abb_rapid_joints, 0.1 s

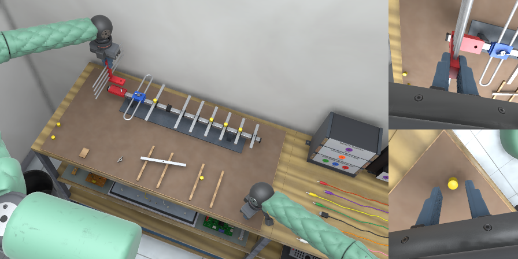R joints 82 54 -116 118 -112 64 1, 602 -251 50, 0 0 -100, -94 34 0, 36. L joints 100 66 -113 92 93 -76 35, 787 554 253, -1 0 -100, 18 -98 0, 12. Torso joints 846. Camera 48 -202 1455, 47 20 -86, 50 -86 7
T_ROB_R: MoveAbsJ [82.1,53.8,-116.1,118.3,-111.8,64.1,0.5], vmax, fine, tool0;
T_ROB_R: g_MoveTo 36.1;
T_ROB_L: MoveAbsJ [99.9,66.0,-112.7,92.0,93.5,-76.2,35.0], vmax, fine, tool0;
T_ROB_L: g_MoveTo 11.6;
Set_torso [845.6];

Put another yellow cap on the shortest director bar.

T_ROB_R: MoveAbsJ [82.1,54.0,-116.1,118.4,-111.8,64.1,0.4], vmax, fine, tool0;
T_ROB_L: MoveAbsJ [100.0,65.8,-112.6,92.1,93.5,-76.3,35.1], vmax, fine, tool0;
T_ROB_L: g_MoveTo 0.0;
